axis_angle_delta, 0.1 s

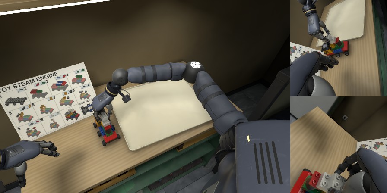R 619 -185 158, 3 -1 -100, 57 82 1, 15, tips 16 25 124, 18 65 125, 7 45 63, -10 43 56, -22 42 51. L 614 131 254, 0 0 -100, 8 100 0, 96, tips 15 12 123, 21 -106 124, 4 -106 125, -13 -107 122, -28 -104 102. Base. Camera 216 192 818, 32 -63 -71, -89 -46 2

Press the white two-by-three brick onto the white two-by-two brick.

right position: 0.0 0.0 -0.2; rotation: -0.41 0.90 0.16 0.1; gripper: 0.0; thumb: 0.4 2.8 -1.0; index: 0.2 -2.8 -1.2; middle: 0.0 -0.1 0.1; ring: 0.0 0.0 0.0; little: 0.0 0.0 0.0
left position: 0.0 0.0 0.0
base: 0.0 0.0 0.0
